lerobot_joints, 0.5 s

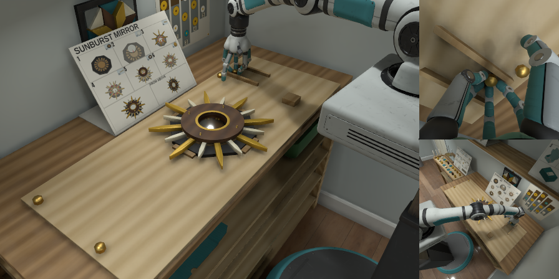R joints 19 87 31 0 63 -9, 753 -237 34, -1 0 -100, 99 -17 -1, 22, tips 0 -17 148, 88 -28 143, 13 18 148, -11 15 148, -18 -6 146. Torso joints 788. Base. Camera -102 817 743, 54 -57 -62, -72 -69 1
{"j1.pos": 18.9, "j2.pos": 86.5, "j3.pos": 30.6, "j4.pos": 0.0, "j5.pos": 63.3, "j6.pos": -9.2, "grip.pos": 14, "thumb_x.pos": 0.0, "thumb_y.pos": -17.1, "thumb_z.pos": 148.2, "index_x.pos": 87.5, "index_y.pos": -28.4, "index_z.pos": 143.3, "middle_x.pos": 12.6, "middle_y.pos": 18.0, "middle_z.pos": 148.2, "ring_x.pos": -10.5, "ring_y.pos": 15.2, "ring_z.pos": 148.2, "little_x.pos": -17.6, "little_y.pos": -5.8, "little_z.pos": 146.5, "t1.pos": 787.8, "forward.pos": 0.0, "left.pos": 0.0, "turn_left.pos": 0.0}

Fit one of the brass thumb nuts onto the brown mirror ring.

{"j1.pos": 16.5, "j2.pos": 69.1, "j3.pos": 56.3, "j4.pos": -0.2, "j5.pos": 54.5, "j6.pos": -40.6, "grip.pos": 5, "thumb_x.pos": 0.0, "thumb_y.pos": -12.6, "thumb_z.pos": 146.5, "index_x.pos": 70.1, "index_y.pos": -22.7, "index_z.pos": 146.2, "middle_x.pos": 10.3, "middle_y.pos": 14.5, "middle_z.pos": 146.3, "ring_x.pos": -9.6, "ring_y.pos": 13.0, "ring_z.pos": 146.2, "little_x.pos": -16.2, "little_y.pos": -4.9, "little_z.pos": 146.5, "t1.pos": 787.9, "forward.pos": 0.0, "left.pos": 0.1, "turn_left.pos": 0.0}
